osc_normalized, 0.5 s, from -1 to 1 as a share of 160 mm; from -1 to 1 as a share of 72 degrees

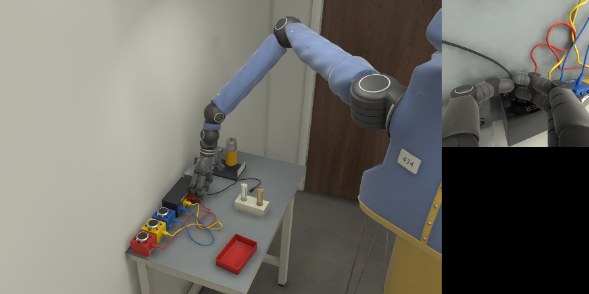R 300 -833 30, 31 13 -94, 84 42 34, 0, tips 0 -14 159, 15 4 160, -15 11 161. Base. Camera 1133 431 1243, -50 -67 -54, -79 61 -2

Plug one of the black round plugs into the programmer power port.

[0.013, -0.030, 0.004, 0.000, 0.000, 0.000, 1.00, 0.000, 0.000, 0.000, 0.000, 0.000, 0.000, 0.000, 0.000, 0.000, 0.000, 0.000, 0.000]
